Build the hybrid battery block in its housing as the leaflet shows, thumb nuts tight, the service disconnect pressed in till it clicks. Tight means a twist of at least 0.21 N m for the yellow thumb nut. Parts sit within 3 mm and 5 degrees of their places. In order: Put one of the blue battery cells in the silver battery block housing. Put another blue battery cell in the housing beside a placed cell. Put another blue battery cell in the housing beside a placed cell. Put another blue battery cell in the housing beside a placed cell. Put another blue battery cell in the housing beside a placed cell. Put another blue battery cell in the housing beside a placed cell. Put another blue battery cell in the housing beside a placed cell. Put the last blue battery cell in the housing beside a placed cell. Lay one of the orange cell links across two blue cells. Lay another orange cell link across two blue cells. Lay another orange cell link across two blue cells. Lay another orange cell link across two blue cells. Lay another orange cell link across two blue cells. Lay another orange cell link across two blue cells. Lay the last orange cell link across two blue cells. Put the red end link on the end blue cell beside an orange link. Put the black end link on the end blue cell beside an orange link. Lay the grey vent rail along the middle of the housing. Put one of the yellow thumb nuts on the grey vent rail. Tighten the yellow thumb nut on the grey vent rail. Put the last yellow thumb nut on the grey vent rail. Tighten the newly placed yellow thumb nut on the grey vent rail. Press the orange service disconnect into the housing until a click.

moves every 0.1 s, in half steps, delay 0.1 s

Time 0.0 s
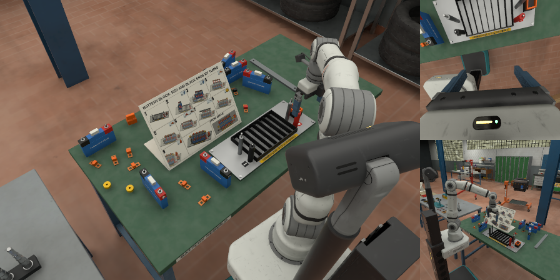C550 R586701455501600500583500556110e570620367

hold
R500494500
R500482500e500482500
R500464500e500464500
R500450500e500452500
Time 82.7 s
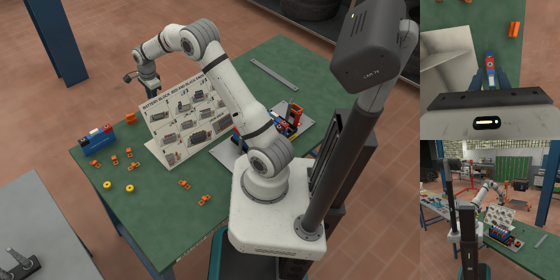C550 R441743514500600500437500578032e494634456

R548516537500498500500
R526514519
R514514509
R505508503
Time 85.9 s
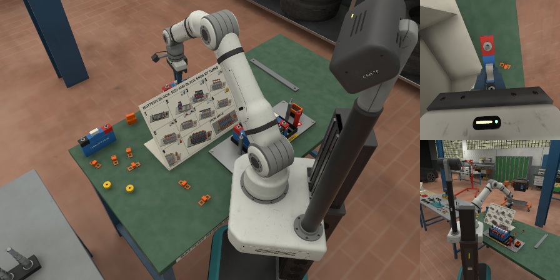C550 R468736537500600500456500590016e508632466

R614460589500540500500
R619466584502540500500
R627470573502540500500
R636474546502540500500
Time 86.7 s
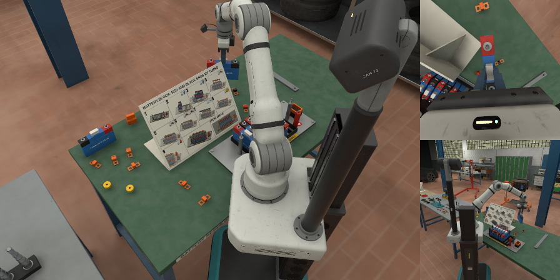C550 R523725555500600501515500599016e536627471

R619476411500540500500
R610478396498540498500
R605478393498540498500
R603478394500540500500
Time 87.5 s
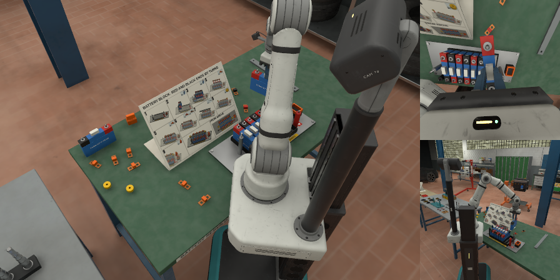C550 R565719518500600500564500577016e552609444

R569566427500526498500
R542588455498516498500
R520592476498508500500
R500576488
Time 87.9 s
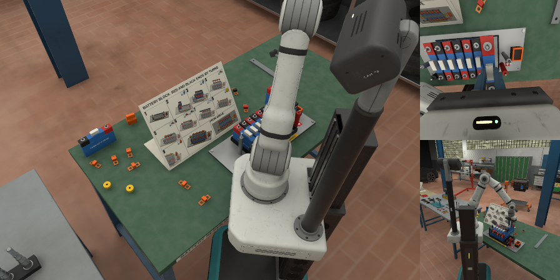C550 R577733506500600501576499565016e558608441

R491552487
R490528492
R495516495
R498506498
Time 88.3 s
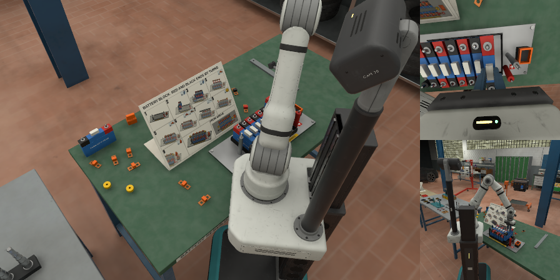C550 R576744504500600500576500565016e560612449

hold
hold
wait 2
R500496498
R502500498500502498500
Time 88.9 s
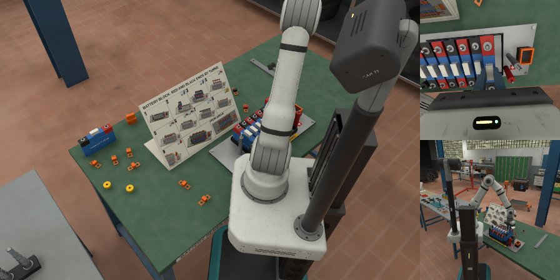C550 R576745504500600500576500565016e561612449

R503506495
R501508496
R500508498
R500508500
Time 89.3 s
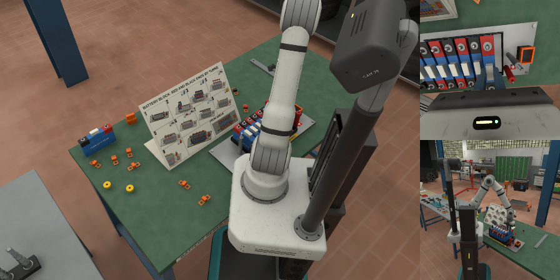C550 R577747503501600500576499565016e561613450

R500508500
R500508498
R500506498
R500506498
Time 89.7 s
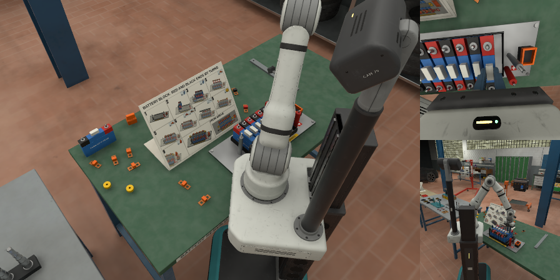C550 R577749503501600500576499565016e561614452

R500508500
R500508500
R500508500
R500506500
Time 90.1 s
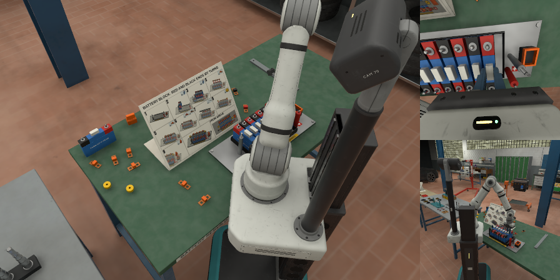C550 R577752503501600500576499565016e562615454

R500506498
R500506498
R500504498
R500500500
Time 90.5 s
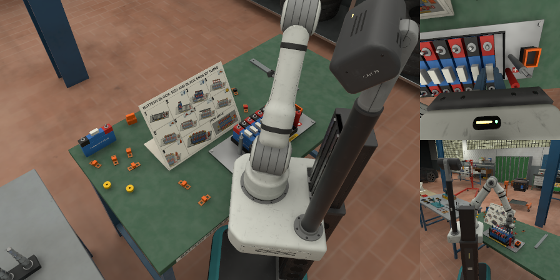C550 R577754503501600500576499565016e562616456

hold
hold
R500502500500500500515
R500500500500500500508
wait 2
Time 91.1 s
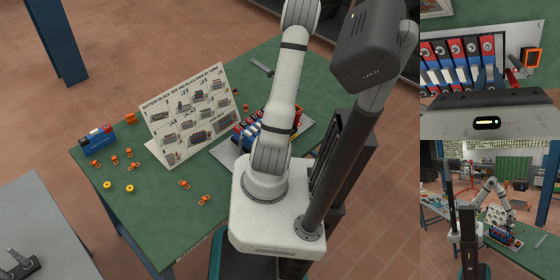C550 R577754503501600500576500565016e563616456

hold
hold
hold
R500484500
R498464500
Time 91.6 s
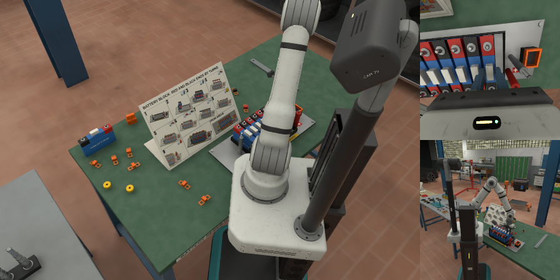C550 R577754503501600500576500565024e563616456

R494432499
R481404498500504500500
R454388495500510500500
R423390491500518500508
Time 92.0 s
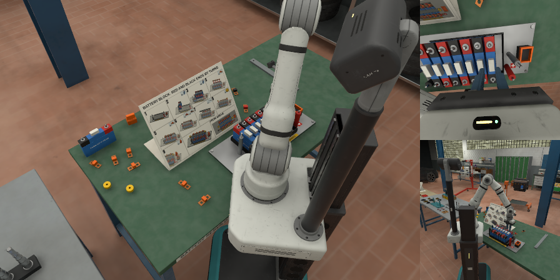C550 R574739503501600500577499563024e559611447

R393406487500524500500
R374422484498528500500
R364438482498530502500
R358448484498532502500
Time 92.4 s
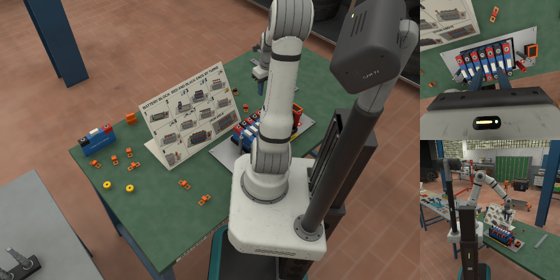C550 R553721500501600500587499549032e549604430

R354458482500534502500
R351466481500534502500
R349474481498534502500
R347478482498534502500
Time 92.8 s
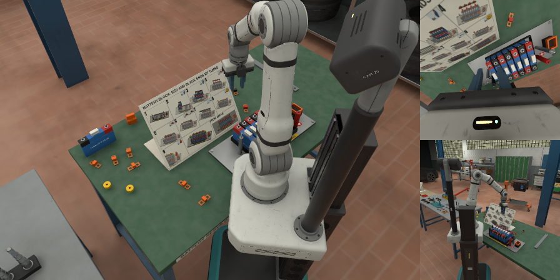C550 R524712496501600501596498528032e543602422

R345482482498534502500
R345484482500534502500
R345488482498536502500
R345490482498536502500
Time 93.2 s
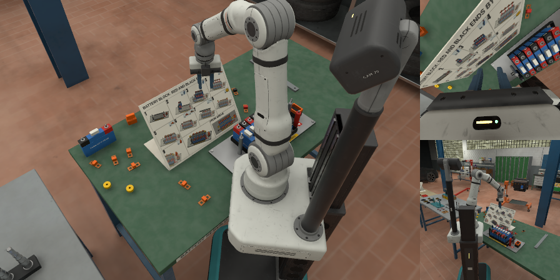C550 R493708493501600501600499505032e536603423

R345494482498536502500
R343496480500534502500
R343500480500534502500
R343504482500534502500
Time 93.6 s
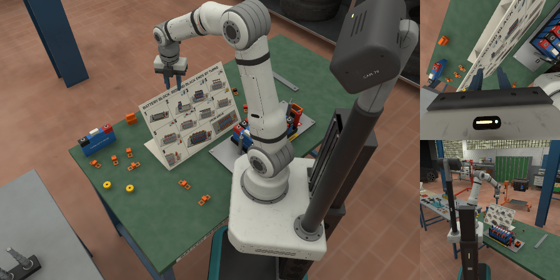C550 R462707489501600500598499480032e523606429

R345510482500536502500
R345514482498536502500
R345520480498534500500
R345528482500534500500
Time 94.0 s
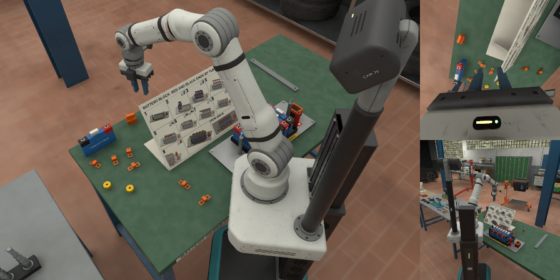C550 R432708485501600500590499457032e505615434

R347538482500534502500
R352548483500534502500
R360564485500532502500
R369582486500530502500
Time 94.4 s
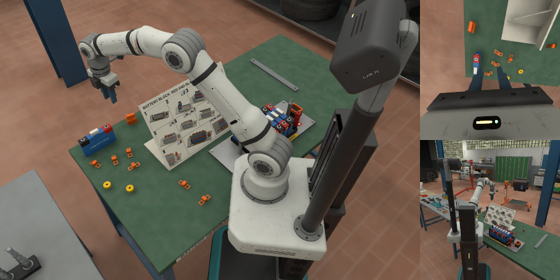C550 R402715482501600500578499438032e484631438

R389600487500524502500
R412612489500520502500
R444604495500512502500
R469588496500508502500
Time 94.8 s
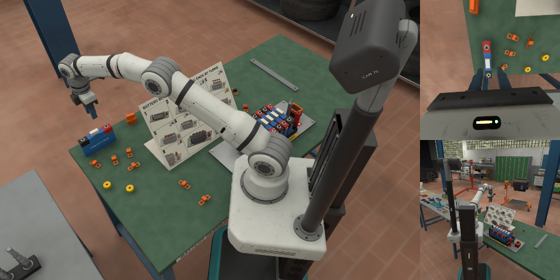C550 R381737479501600500567499426032e463660441

R487564498
R494548499
R498528500
hold
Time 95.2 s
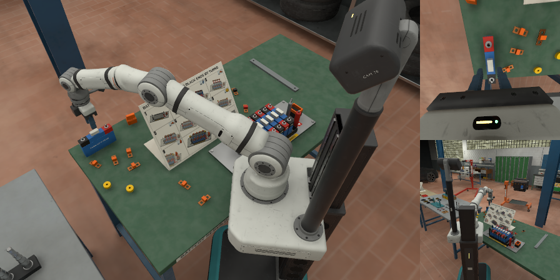C550 R379746479501600500566500424032e461665441

hold
hold
hold
R500514500
R500530498
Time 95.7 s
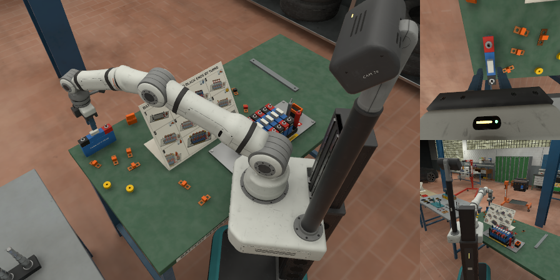C550 R379747479500600500566500424032e461666441

R500542498
R500542498
R502532500
R500520500
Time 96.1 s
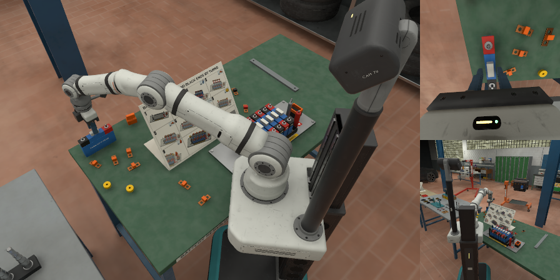C550 R379754478500600500566500424032e460669442

R500508500
hold
hold
R500500500500500500476
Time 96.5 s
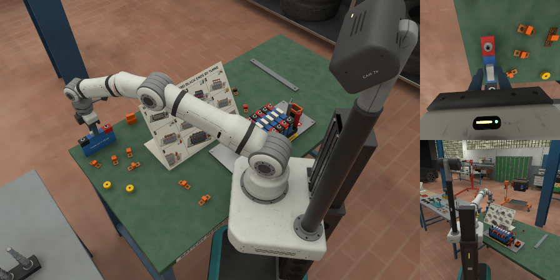C550 R379757478500600500566500424032e460670442

R500500500
hold
hold
hold
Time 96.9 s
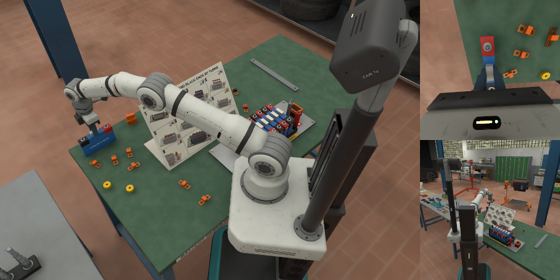C550 R379757478500600500566500424016e460670442

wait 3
R500484500
R502464500
R505424495500502500500
R513392483500504502500
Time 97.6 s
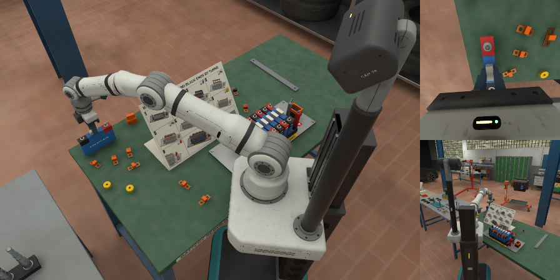C550 R379754478501600500566499424016e460669442

R527370464500508502500
R544370442500514500500
R562384420500520500500
R575402405500522500500
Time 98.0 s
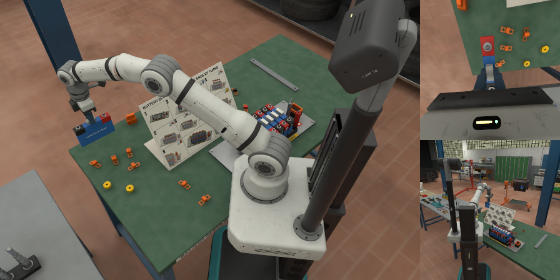C550 R385730470500600500560500420016e467651437

R591420402500526500500
R604432406500528500500
R619446421500528498500
R632452437500528498500
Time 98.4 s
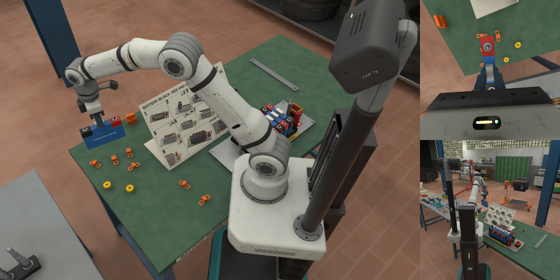C550 R403716451499600500544501410016e483626425

R644460463500530498500
R649466489500530500500
R650472517500530500500
R648478538500530498500
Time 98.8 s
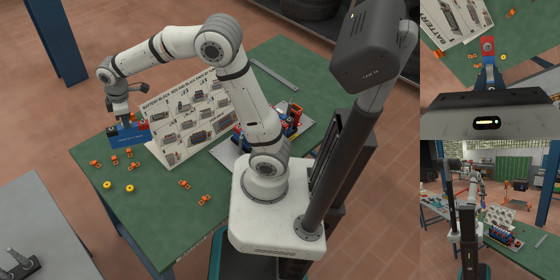C550 R432709445500600500525501403016e507610417

R645482553500530498500
R642484559500530498500
R643486563500530500500
R643490563500530500500
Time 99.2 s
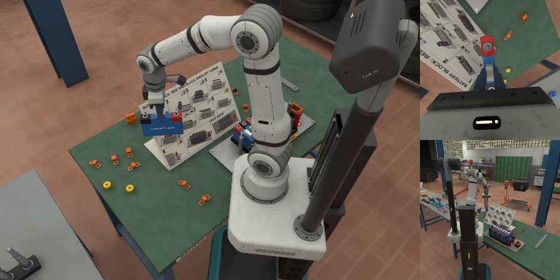C550 R461706455500600500505500400016e528602414

R641492564500530500500
R641494564500530498500
R641496564500530498500
R641496564502530498500
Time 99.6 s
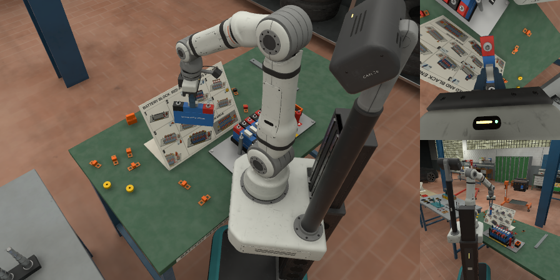C550 R493706469500600499481499402016e544600407

R641498564502530500500
R641498564502530500500
R642500565500532498500
R642502565500530498500
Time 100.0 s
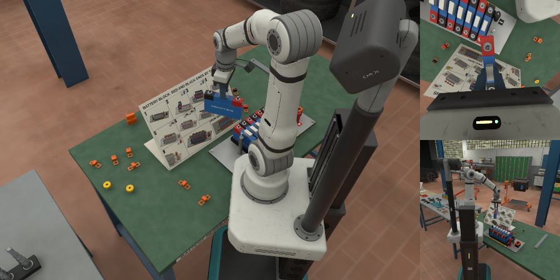C550 R521706481499600500461500408016e546600405

R642506565500530498500
R644506565502530498500
R643510563500530498500
R641516564500530500500
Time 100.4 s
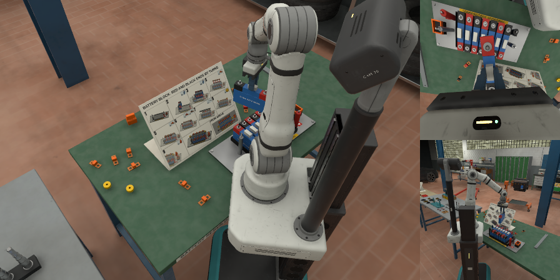C550 R546708492500600500445500417016e547600412

R639524564500530500500
R637532562502528498500
R619544554500524498500
R594554542500520500500
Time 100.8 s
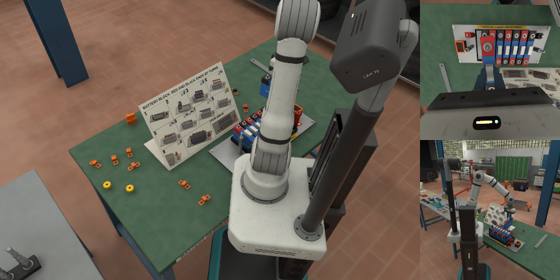C550 R573714504500600500429500429016e553603427

R556558525500512500500
R527558511
R507560503
R502562502
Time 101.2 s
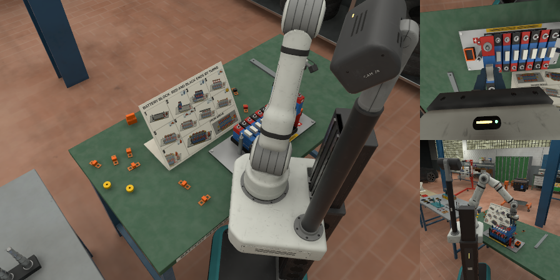C550 R583726508500600500424500435016e559608440

R502562502
R500558498
R500552498
R500544498
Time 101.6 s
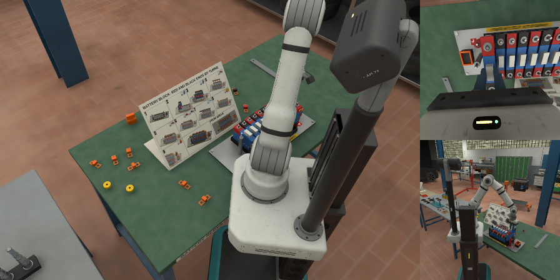C550 R583740509500600500424500435016e562612448

R500530500
R500516498
R500504498
hold
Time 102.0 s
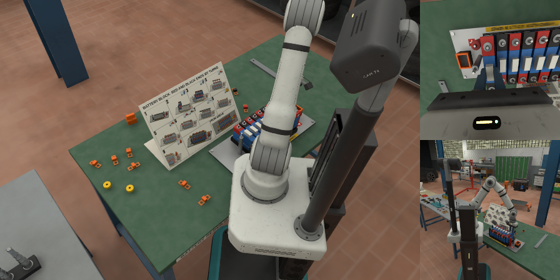C550 R583746509500600500424500435016e564615453

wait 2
R498498500
R498502500500502498500
R498506498
R498506498
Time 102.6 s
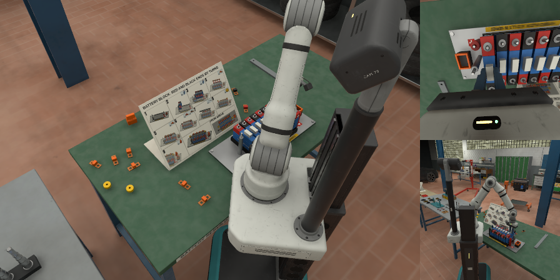C550 R583747509500600500424500435016e564615454

R500506498
R500506500
R500508500
R500508500
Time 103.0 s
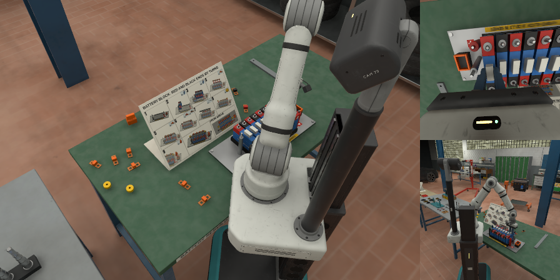C550 R583749508501600500424500435016e564616455

R500508498
R500508498
R500506500
R500506500
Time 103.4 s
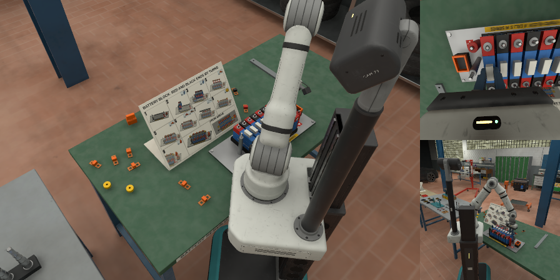C550 R583752508501600500424500435016e565618457

R500508500
R500508498
R500504500
hold
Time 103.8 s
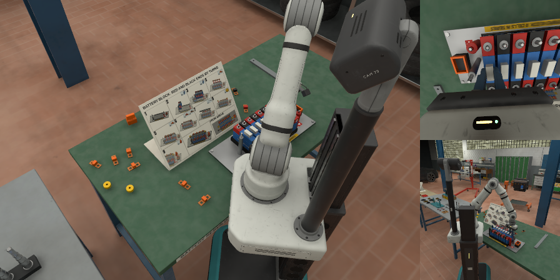C550 R583754508501600500424500435016e566619459

R500498500
hold
hold
R500502500500500500515
R500500500500500500508
